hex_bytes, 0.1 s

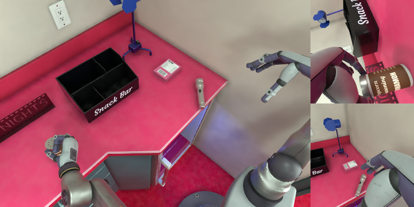R 326 474 395, -55 84 -4, -2 3 100, 106, tips 16 -12 136, 28 115 137, 6 116 138, -18 116 134. L -363 754 301, -88 32 36, -33 13 -93, 19, tips 16 -20 137, 25 -79 138, 6 -31 85, -11 -28 75. Camera 851, 3 84 55, 100 -3 0

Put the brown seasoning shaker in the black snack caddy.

8008008008008008000008008008008008008008008008008008008007D17FA7E2800800800F6D800800800800800800800800800800800800
